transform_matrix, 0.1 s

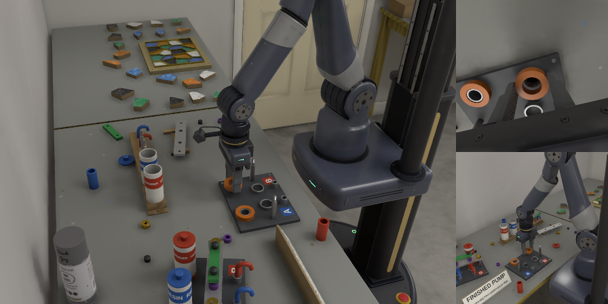R 389 59 42, 0 0 -100, 0 -100 0, 45. Base. Camera 702 975 808, -25 -78 -57, -96 30 2
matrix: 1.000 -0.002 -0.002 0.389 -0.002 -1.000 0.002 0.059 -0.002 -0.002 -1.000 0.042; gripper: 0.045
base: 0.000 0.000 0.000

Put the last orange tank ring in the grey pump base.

matrix: 1.000 -0.002 -0.001 0.389 -0.001 -1.000 0.003 0.060 -0.001 -0.003 -1.000 0.039; gripper: 0.038
